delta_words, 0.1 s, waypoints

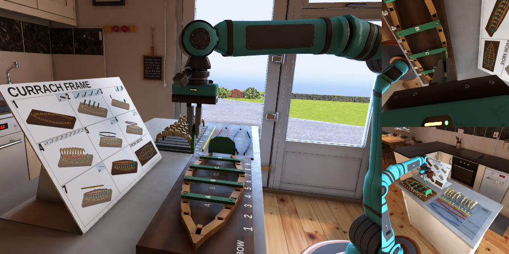R 14 163 654, 0 100 1, -98 0 21, 7. Camera 309, 1 23 97, 100 -3 0

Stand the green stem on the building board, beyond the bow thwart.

R right 1 down 2 near 44 tipnear 1 close 7
